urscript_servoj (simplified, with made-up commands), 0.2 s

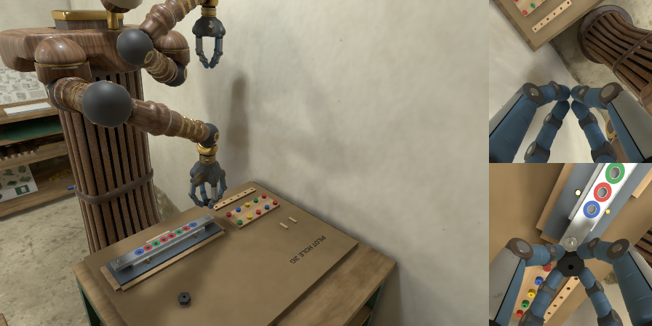R joints 22 103 -115 122 87 -62 -55, 496 -5 157, 0 0 -100, -89 45 0, 34, tips 0 -25 178, 26 0 178, 0 28 178, -28 0 178. L joints -62 107 31 135 -148 -112 -6, 289 252 622, 0 0 -100, 0 -100 0, 10, tips 0 14 179, 14 0 178, 0 -15 179, -14 0 178. Torso joints 418. Base. Camera 1169 -782 867, -49 74 -46, 82 57 4
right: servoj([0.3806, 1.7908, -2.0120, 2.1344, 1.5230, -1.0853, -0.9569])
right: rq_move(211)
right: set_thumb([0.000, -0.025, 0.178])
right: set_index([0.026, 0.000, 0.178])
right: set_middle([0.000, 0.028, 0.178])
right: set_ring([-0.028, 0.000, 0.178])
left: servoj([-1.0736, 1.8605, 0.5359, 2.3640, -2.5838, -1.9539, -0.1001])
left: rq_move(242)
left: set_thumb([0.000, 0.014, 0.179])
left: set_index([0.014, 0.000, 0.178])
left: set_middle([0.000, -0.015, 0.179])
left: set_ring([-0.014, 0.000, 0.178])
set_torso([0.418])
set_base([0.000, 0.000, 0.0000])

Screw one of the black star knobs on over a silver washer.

right: servoj([0.3818, 1.7802, -2.0219, 2.1319, 1.5086, -1.0822, -0.9555])
right: rq_move(230)
right: set_thumb([0.000, -0.014, 0.173])
right: set_index([0.009, 0.000, 0.170])
right: set_middle([0.000, 0.011, 0.170])
right: set_ring([-0.013, 0.000, 0.171])
left: set_index([0.015, 0.000, 0.179])
left: set_ring([-0.015, 0.000, 0.179])
set_base([0.000, 0.000, 0.0001])
